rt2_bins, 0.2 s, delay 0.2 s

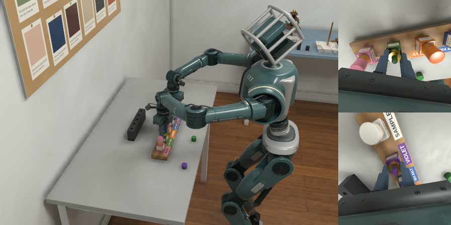R 520 -70 81, 0 0 -100, -98 21 0, 26. L 520 153 81, 0 0 -100, -41 -91 0, 26. Base. Camera 141 1683 1208, 19 -82 -54, -98 -22 0

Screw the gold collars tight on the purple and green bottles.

0 128 128 128 128 128 128 160 128 128 128 128 128 128 160 128 128 128
